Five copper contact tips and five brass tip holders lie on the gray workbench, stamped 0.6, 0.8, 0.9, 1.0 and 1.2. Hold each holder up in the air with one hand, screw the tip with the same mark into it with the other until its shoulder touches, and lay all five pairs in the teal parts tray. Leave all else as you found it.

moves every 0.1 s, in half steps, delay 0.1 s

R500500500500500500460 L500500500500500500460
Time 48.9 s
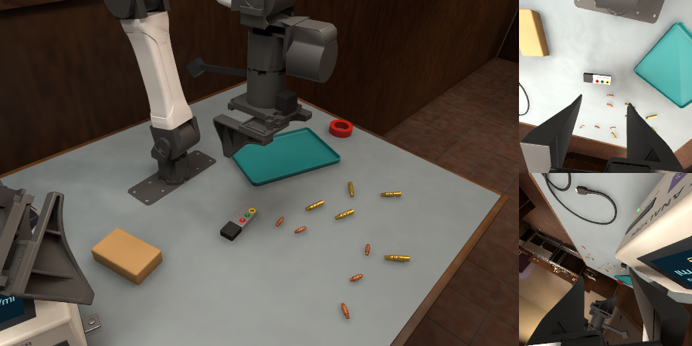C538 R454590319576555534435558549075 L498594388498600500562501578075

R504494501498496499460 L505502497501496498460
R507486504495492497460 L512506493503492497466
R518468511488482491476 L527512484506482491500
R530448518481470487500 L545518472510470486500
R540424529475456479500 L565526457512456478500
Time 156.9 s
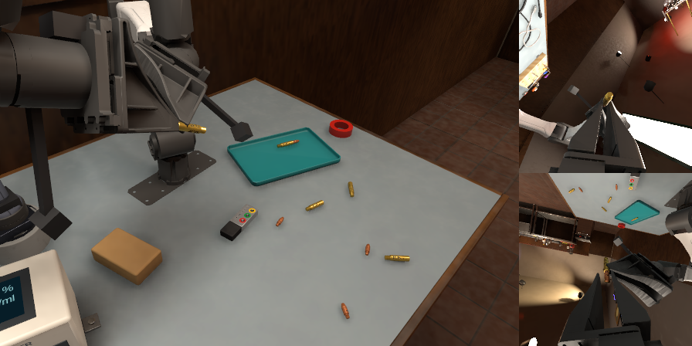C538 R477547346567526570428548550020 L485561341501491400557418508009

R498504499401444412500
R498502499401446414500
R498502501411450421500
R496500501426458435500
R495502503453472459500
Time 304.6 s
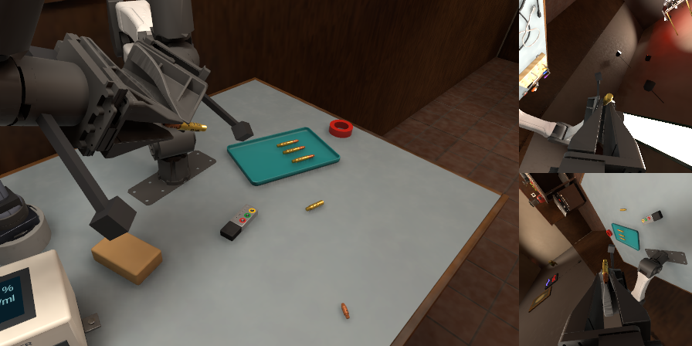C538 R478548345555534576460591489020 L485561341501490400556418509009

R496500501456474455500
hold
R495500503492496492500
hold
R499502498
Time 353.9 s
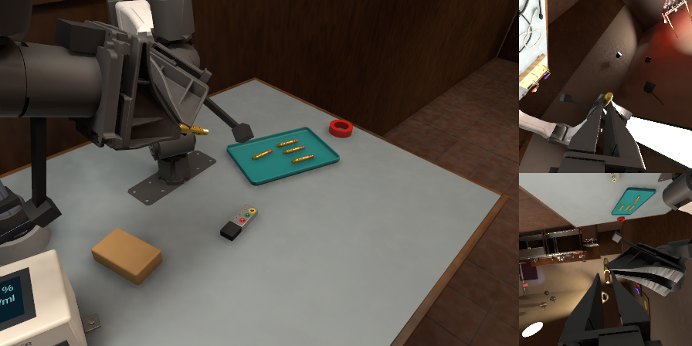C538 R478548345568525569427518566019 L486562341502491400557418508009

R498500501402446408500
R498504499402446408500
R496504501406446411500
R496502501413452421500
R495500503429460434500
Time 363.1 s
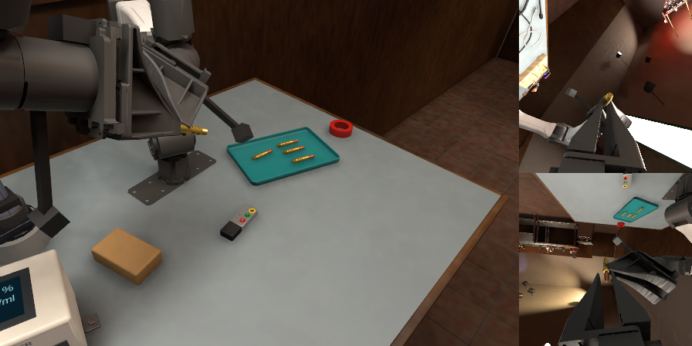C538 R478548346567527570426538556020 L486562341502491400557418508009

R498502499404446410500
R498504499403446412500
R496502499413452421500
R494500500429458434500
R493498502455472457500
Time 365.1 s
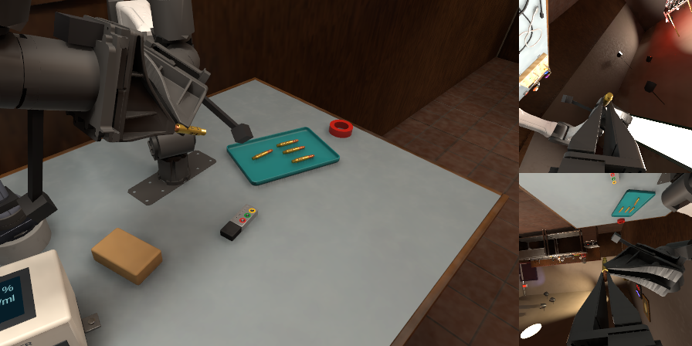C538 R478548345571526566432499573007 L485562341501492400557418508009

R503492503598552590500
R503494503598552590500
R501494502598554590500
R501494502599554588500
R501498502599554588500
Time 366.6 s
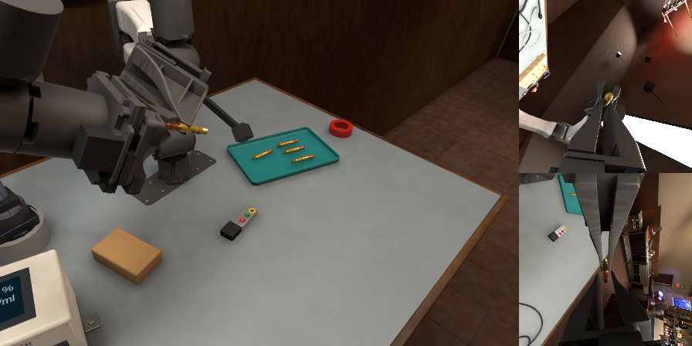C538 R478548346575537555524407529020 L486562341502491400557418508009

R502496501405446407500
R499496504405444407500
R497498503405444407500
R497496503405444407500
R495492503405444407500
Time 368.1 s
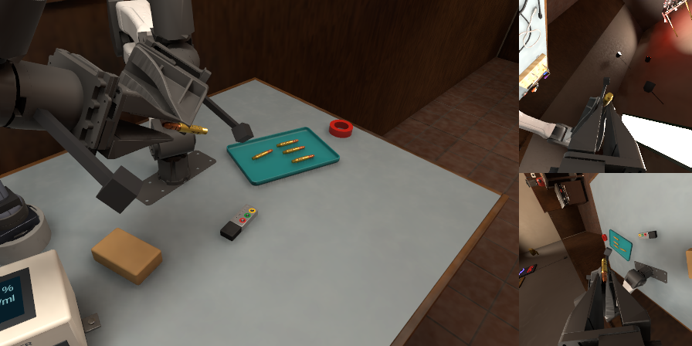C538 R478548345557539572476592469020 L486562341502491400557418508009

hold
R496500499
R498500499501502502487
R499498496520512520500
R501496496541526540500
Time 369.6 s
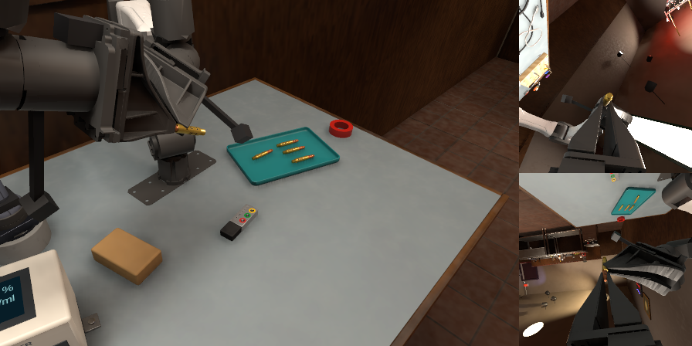C538 R478548345571525566432498574007 L485562341501492400557418507009

R499496504600552593500
R498496506600552591500
R500496506600552591500
R500498506600552591500
R500498506600552591500
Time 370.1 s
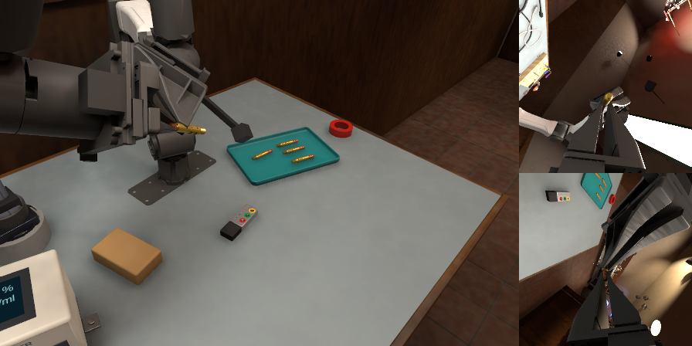C538 R478548345578531555494417556007 L485562341501491400557418508009

R501498504599550588500
R499498504587546579500
R499498504569536562500
R500496500527514524500
R499496502482488481512
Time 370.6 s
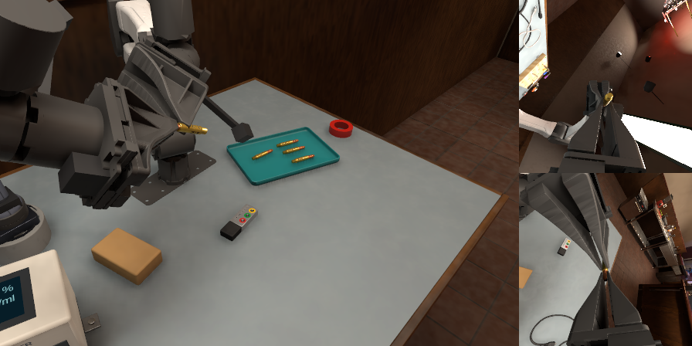C538 R478548345574544552557419486007 L486562341502491400557418508009

R498494506444466444500
R498494508419452423500
R498494506408446411500
R501496502404446409500
R501498502404446409500
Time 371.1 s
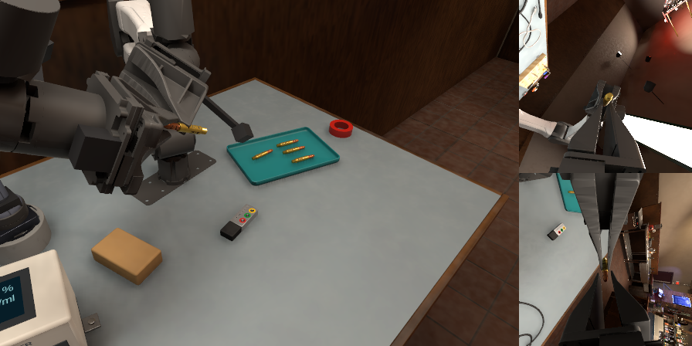C538 R478547345576536553524407529019 L486562341502491400557418508009

R501500504404444409500
R501500504404444409500
R499500502404444409500
R499498502404444409500
R498496501405446407500
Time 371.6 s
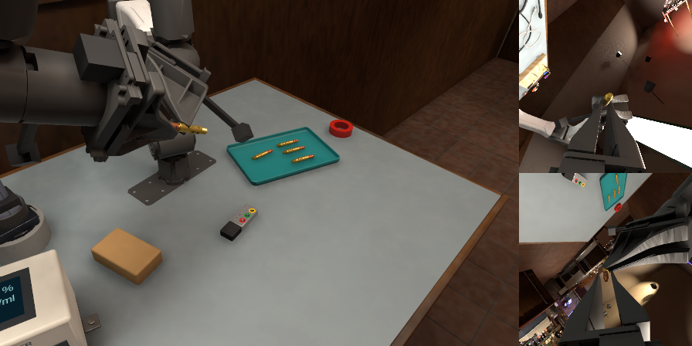C538 R478548346573527562449460577019 L486562341502491400557418508009

R496492501405444405500
R496494501407444407500
R498496499404444409500
R498500501402444408500
R498502501402444408500
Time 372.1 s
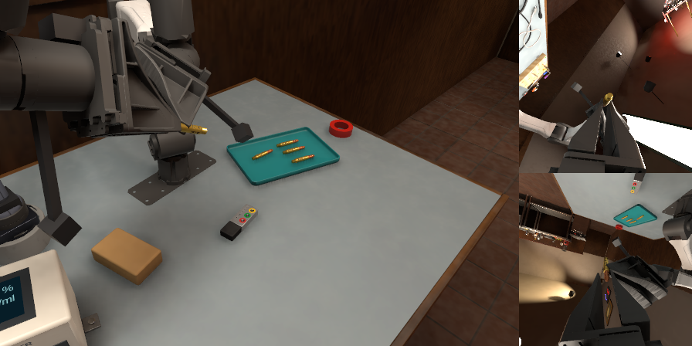C538 R478547346564527572428555543019 L486562341502491400557418508009

R496504501404446409500
R496502499414452419500
R496500501429460434500
R496500501455474457500
hold
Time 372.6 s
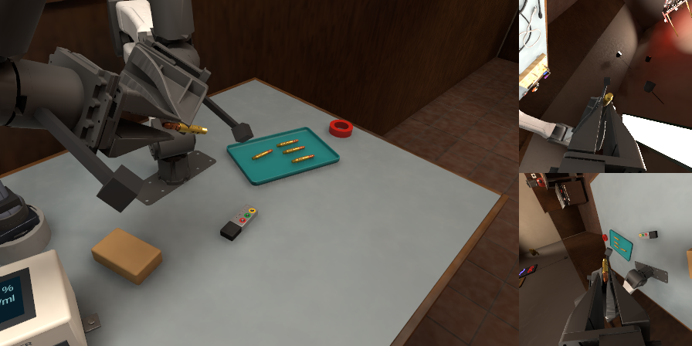C538 R478548345558539572476592470019 L486562341502491400557418508009

R493502502491494494500
hold
hold
R498498499520512520488
R498496499543524540500
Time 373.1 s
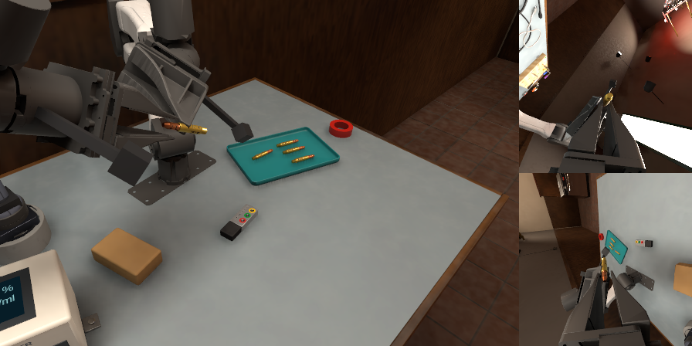C538 R478548346557541572487590459019 L486562341502491400557418508009

R500494500568538565500
R499496502584548580497
R499494504592554589500
R499494502596556591500
R498494506598554592500
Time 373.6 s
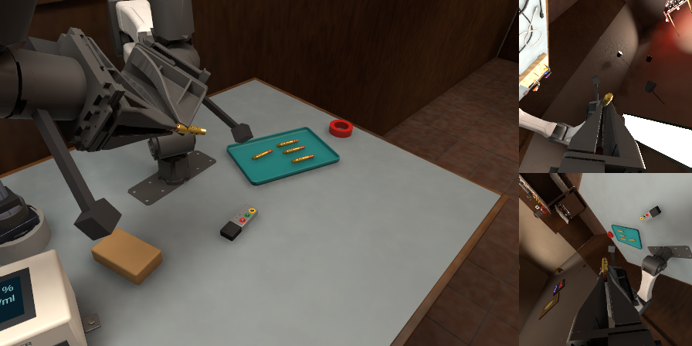C538 R478548345560532573442580512007 L485562341501491400557418508009

R500494506598554592500
R500494506598552592500
R500494506598552590500
R501494504598552590500
R501492504598552590500
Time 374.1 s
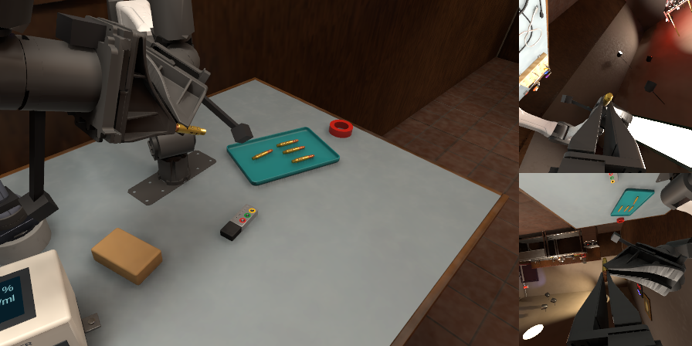C538 R478548345570526566432497573007 L485562341501491400557418508009

R501494504598554590500
R501494504598554590500
R503496503598552590500
R503498503600552591500
R501498502598554590500
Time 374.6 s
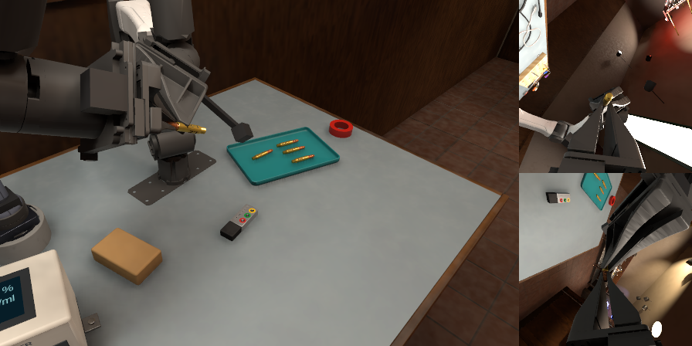C538 R478548345577532555494417556007 L485561341501491400557418508009

R501498502596552590500
R502500499586548581500
R499500502569536562500
R501500498525514521500
R501500498480490480513
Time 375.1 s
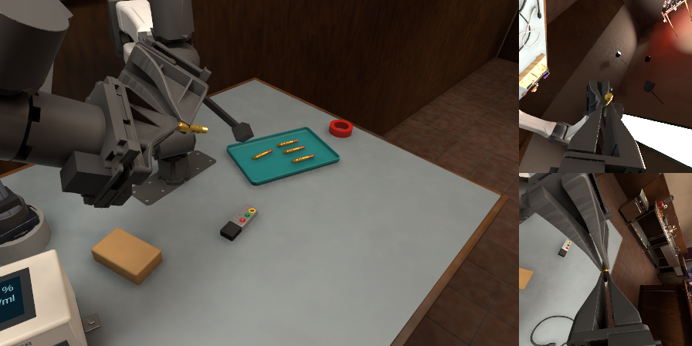C538 R478548345573543553558420486007 L486561341502491400557418509009

R499498502442468445500
R498496506419452423500
R501494504409446412500
R501496504405444407500
R501498502405446407500
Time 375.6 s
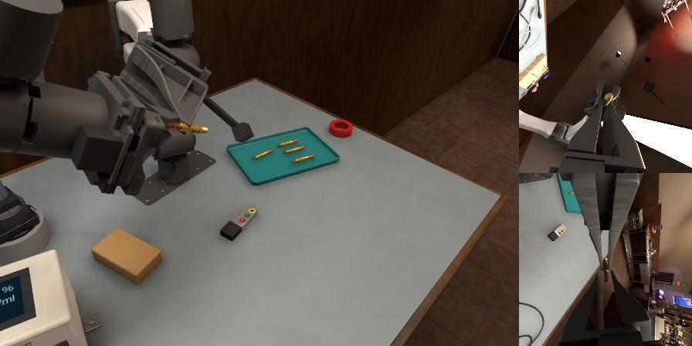C538 R478547346576537554524407529020 L486561341502491400557418509009

R501498504405446407500
R501498504405444407500
R499498502403444406500
R498496501403444406500
R498492501405444407500
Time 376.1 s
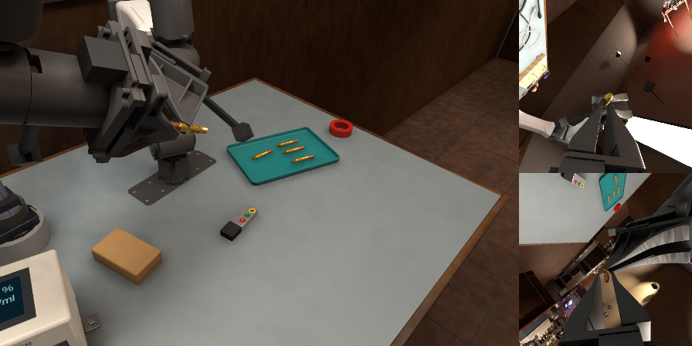C538 R478548346573527563449460576020 L486561341502491400557418509009

R496490501405444405500
R496492501405444405500
R496496501405444407500
R496500499404444409500
R496502499402444408500
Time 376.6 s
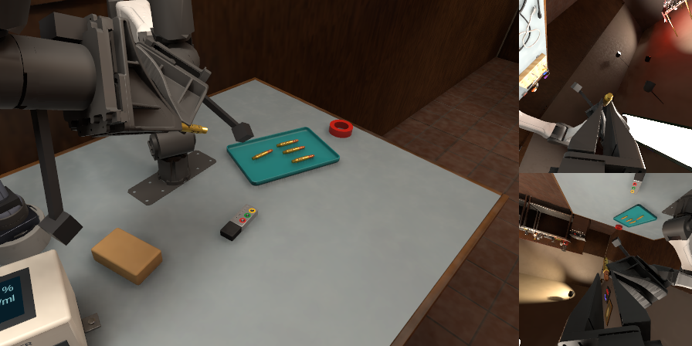C538 R478547346564528572428555543020 L486561341502491400557418509009

R496504499404446409500
R496502501414450417500
R496502501431460432500
R495500503454472457500
R495500503477486479500
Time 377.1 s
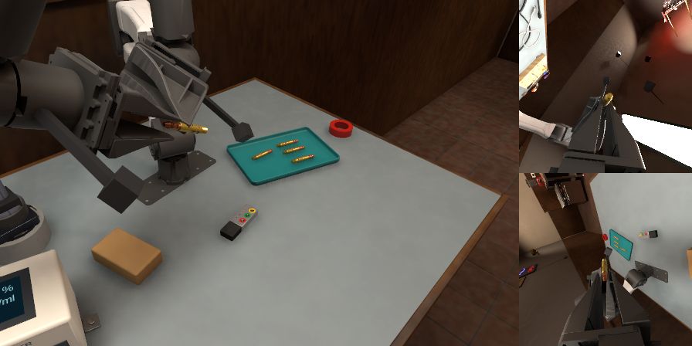C538 R478548345557538572476592470020 L486561341502491400557418509009

hold
hold
hold
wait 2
R496500499520512520487
R496500501543524540500
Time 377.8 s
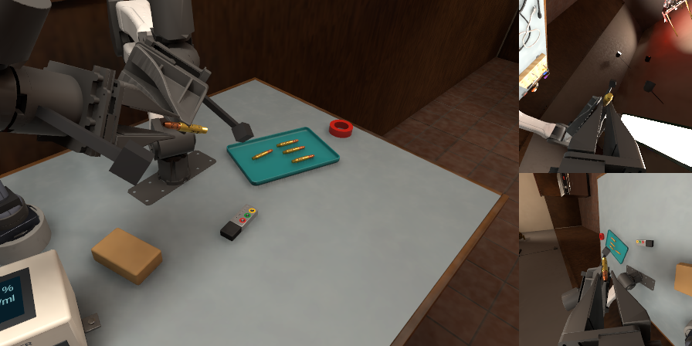C538 R478548346556540572487591460020 L486561341502491400557418509009

R498498499568538565500
R498498499582548580497
R498496501592552590500
R500496500595554593500
R498494506597554594500
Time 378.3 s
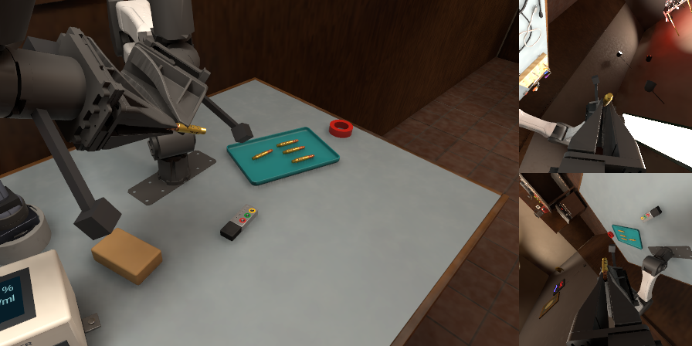C538 R478548345560532573442581512007 L485562341501491400557418508009

R498494506600554593500
R498494506600554593500
R500494506598552592500
R500494506598552592500
R501494504600554591500
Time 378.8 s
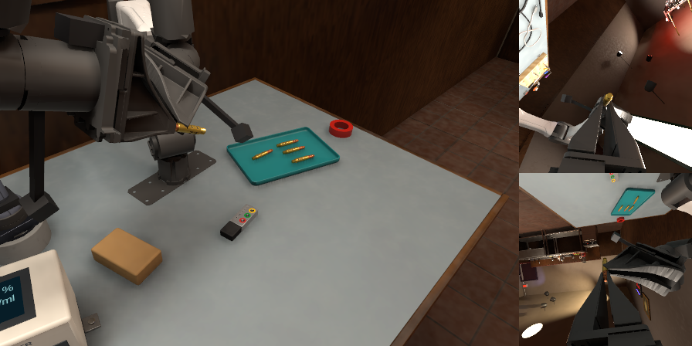C538 R478548345570526566432498573007 L485562341501491400557418508009

R501494504600554591500
R503496505598552590500
R503498503598552590500
R503498503600554591500
R503498503598554590500
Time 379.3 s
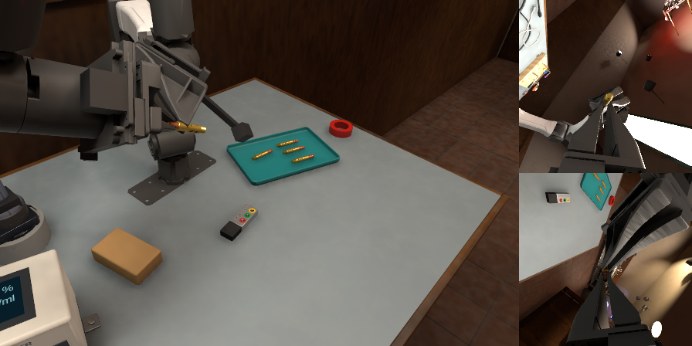C538 R478547345577532555494417556007 L485561341501491400557418508009

R501500502596552590500
R500500500587546579500
R500500500568538563500
R500500500525514523500
R502500499480490480513
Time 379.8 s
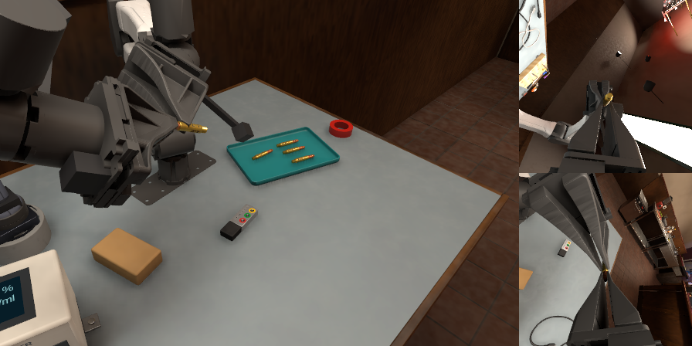C538 R478547345573543553558419486007 L486561341502491400557418509009

R501498504444468446500
R502496501421454423500
R503494503409448412500
R501494504405446407500
R502496501405446407500
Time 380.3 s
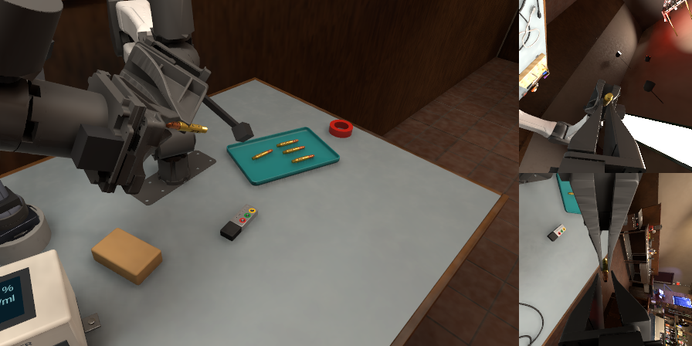C538 R478547346576536554524407528020 L486561341502491400557418509009

R501498502404446409500
R501498504405444407500
R499496504405444407500
R499496504405444407500
R497492503405444405500
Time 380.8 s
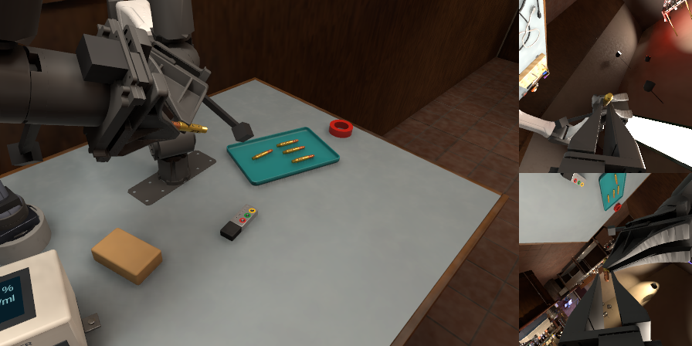C538 R478548346573526563449459576020 L486561341502491400557418509009

R496490501404444402500
R494492500405444405500
R494498500405446407500
R496502501404446409500
R496504499404446409500
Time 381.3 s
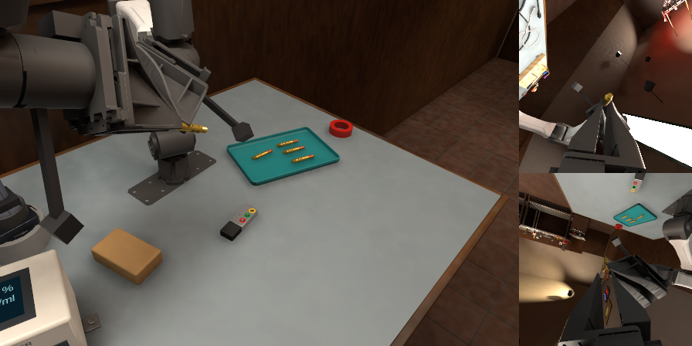C538 R478547346563527572428556542020 L486561341502491400557418509009

R498504499404446410500
R498502499414452419500
R496500501429458432500
R496500501456472455500
R495500503477486477500
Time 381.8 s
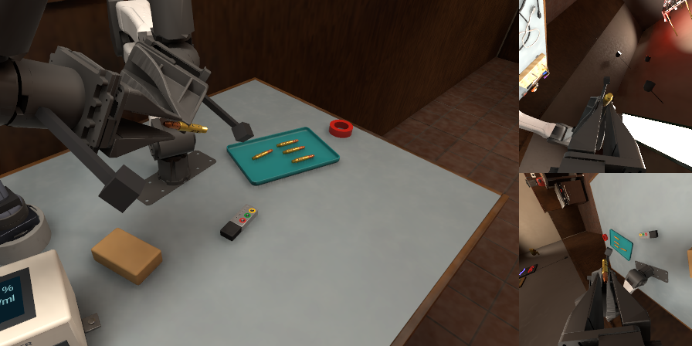C538 R478548345557539572476592470020 L486561341502491400557418509009

R496502501
hold
hold
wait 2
R496502499520512520488
R496502499543524542500
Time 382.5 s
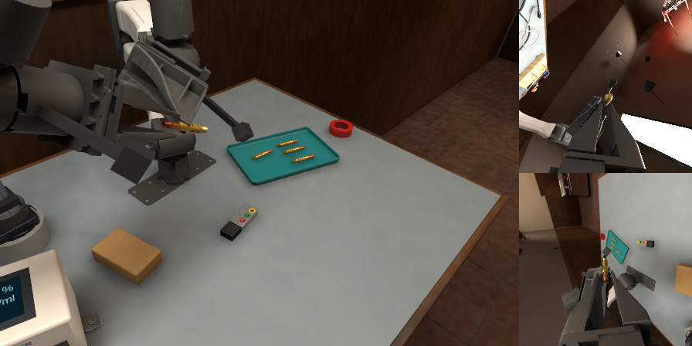C538 R478547346557540572488591460020 L486561341502491400557418509009

R497500497568538565500
R496498499584546582497
R495498503592552590500
R497496505595554593500
R497494505597554594500
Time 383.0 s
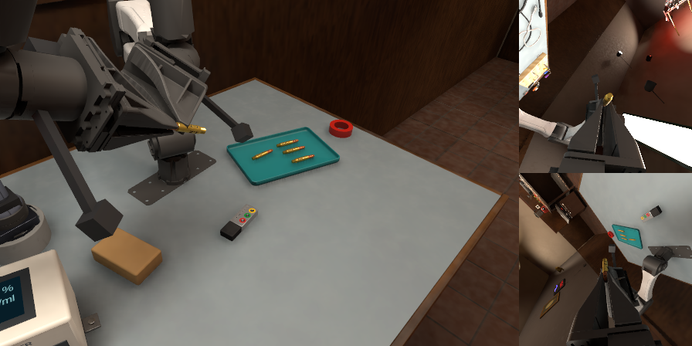C538 R478548345560532574442581512007 L485561341501491400557418508009

R497494505597552594500
R498494506598552592500
R498492506598552592500
R498492506598554592500
R498492506598554590500
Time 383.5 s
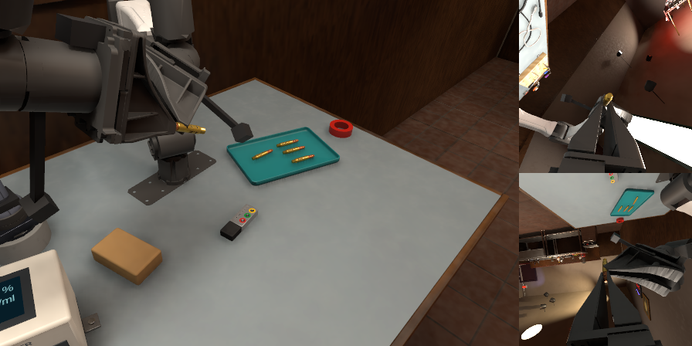C538 R478548345570526567432497573007 L485561340501491400557418508009

R500492506598554590500
R501494504600552593500
R501496504600552593500
R501496504598552590500
R501498502598554590500
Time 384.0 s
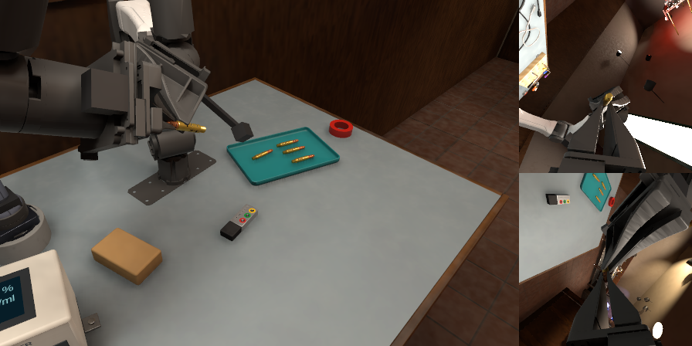C538 R478548345576532556494417555007 L485561341501490400557418509009

R501500502596552590500
R502500501586546581500
R502500501571538566500
R500500500545526543500
R503500497522514520512
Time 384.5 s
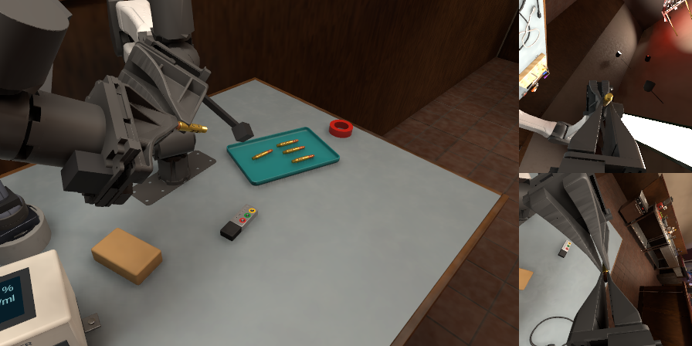C538 R478547346573543554558420486007 L486561341502491400557418509009

hold
hold
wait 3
R498498499497498497500
R500498500480490480500
R498498501459476460500
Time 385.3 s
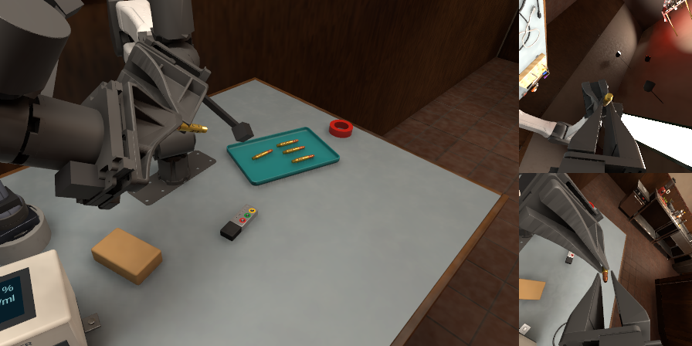C538 R479547345572545553564427476019 L486561341502491400557418509009

R499496502436462436500
R499496502418452418500
R501496502408448410500
R502498499406448409500
R502498499405448407500
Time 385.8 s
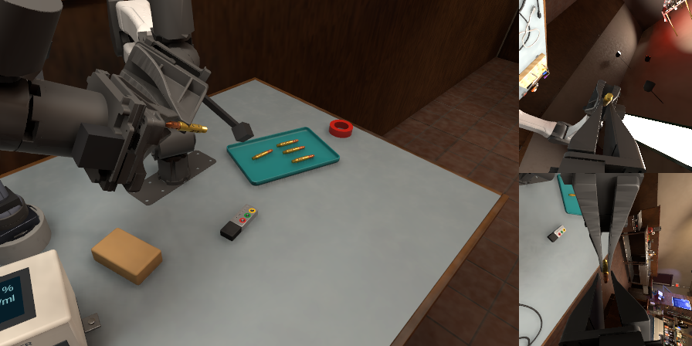C538 R478547346575536555523407529019 L486561341502491400557418509009

R499498502405446407500
R499498504405444407500
R499496502405444407500
R499494502405444405500
R498490501407444405500
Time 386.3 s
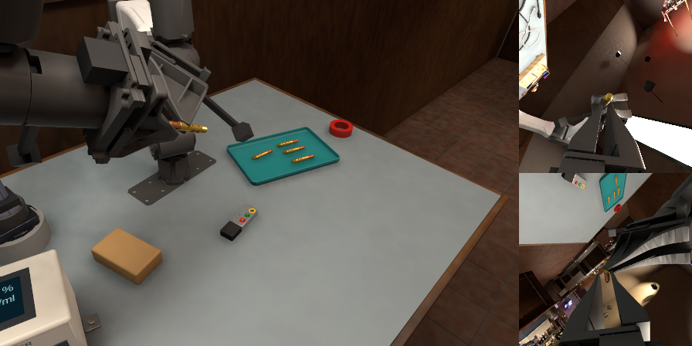C538 R478548346573527563449460576019 L486561341502491400557418509009

R498488501405444405500
R496492501405444405500
R496500501405446407500
R496504499406446409500
R496504499406446409500
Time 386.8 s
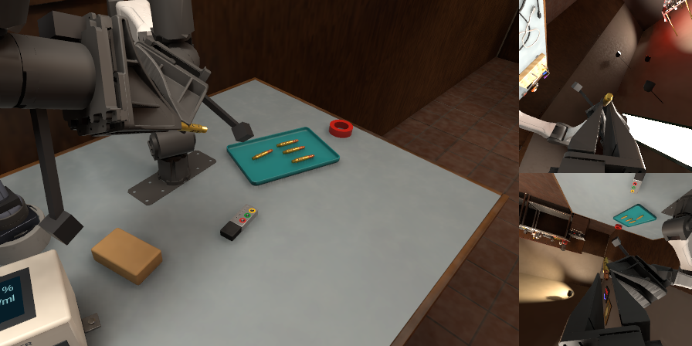C538 R478547346563527572428556542019 L486561341502491400557418509009

R496502499406446409500
R496500501414452417500
R495500503429460432500
R495498503455474457500
R496500501477486479500
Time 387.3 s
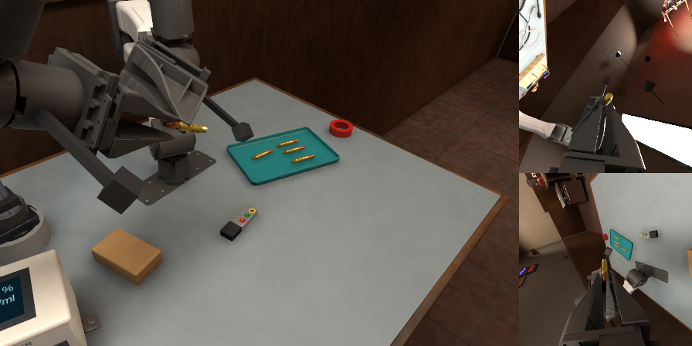C538 R478548345557538573477592470019 L486561341502491400557418509009

R495500503491494494500
hold
hold
R498498499
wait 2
R498498501517508515489
R499496502534520534500
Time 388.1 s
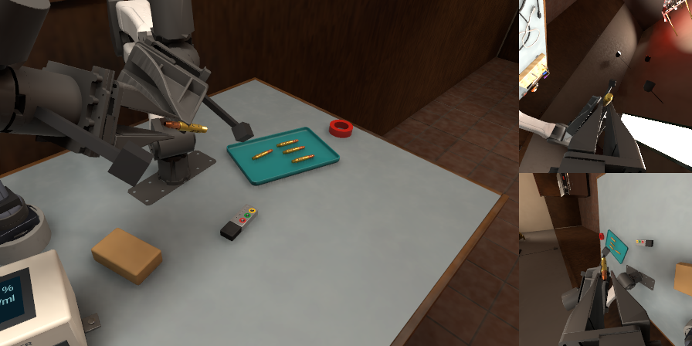C538 R478548345556540572487591460019 L486561341502491400557418509009

R499494502554530554500
R499496502566538565497
R499496504564536562500
R501494502556532554500
R501494504536520534500
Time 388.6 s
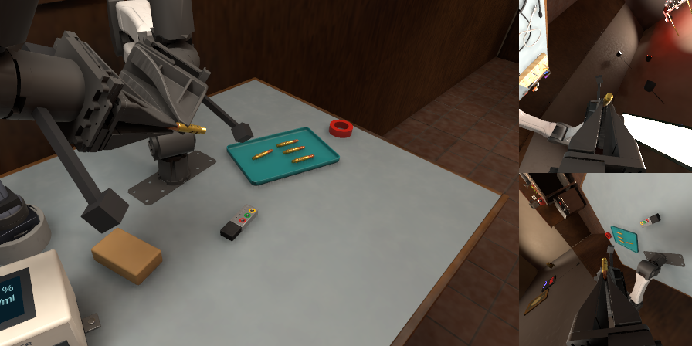C538 R478548346558534574450586500007 L485561341501491400557418508009

R498494506520510518513
hold
hold
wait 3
R502494501499498496500
R504494501486490484500
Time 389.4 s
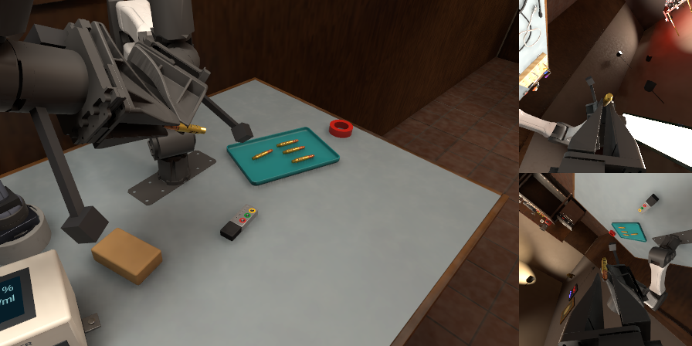C538 R478548346560532574438576518020 L485561341501491400557418508009

R501496502467480467500
R502500499448470447500
R501502498436462436500
R499504498436462438500
R495502503446466446500
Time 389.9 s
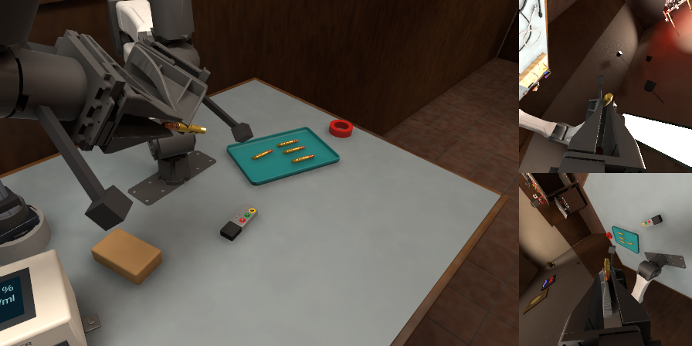C538 R479547345558535574460591488020 L485561341501491400557418508009

R496500501464478464500
hold
hold
hold
hold
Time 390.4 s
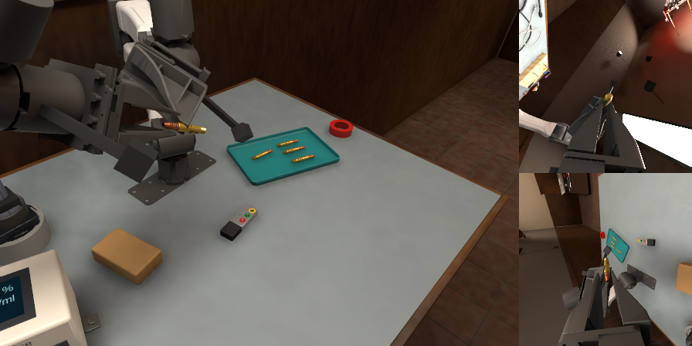C538 R478547346556540573487591460020 L485561341501491400557418508009

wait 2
R492496490 L505498505
R486492484498502499500 L513506512498500501500
R478484475499504502500 L530518518500494508500
R469478469499506502500 L545530524504486516500
R471480470499506502500 L561540528509474529500
R476484475 L574552534512464540500
